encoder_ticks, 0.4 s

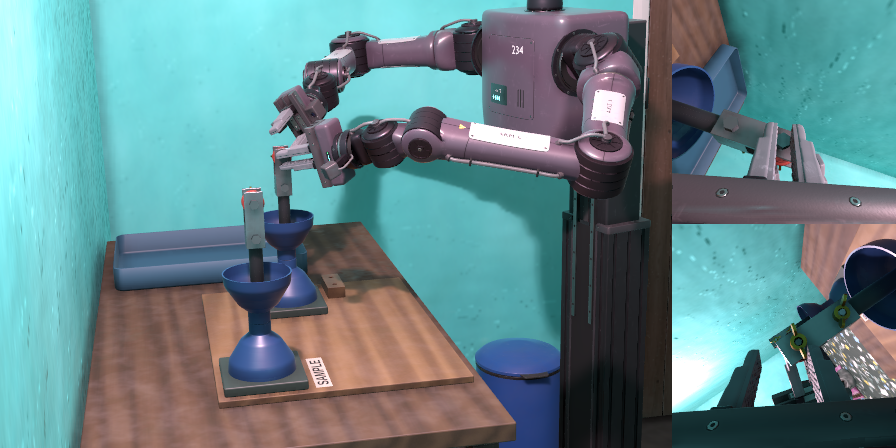R joints 84 52 -89 110 -14 -13 25, 622 -16 323, 67 68 -29, -49 11 -86, 42. L joints 52 47 -50 97 -29 6 -16, 646 52 301, 55 -81 -21, 25 -8 96, 12. Torso joints 777. Base. Camera 1334 1801 683, -39 -88 -26, -91 42 -3
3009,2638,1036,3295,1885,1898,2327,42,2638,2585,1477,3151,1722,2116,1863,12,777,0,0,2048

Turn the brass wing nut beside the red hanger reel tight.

3037,2624,1039,3258,1877,1920,2324,42,2640,2584,1478,3150,1720,2116,1863,0,776,0,0,2048
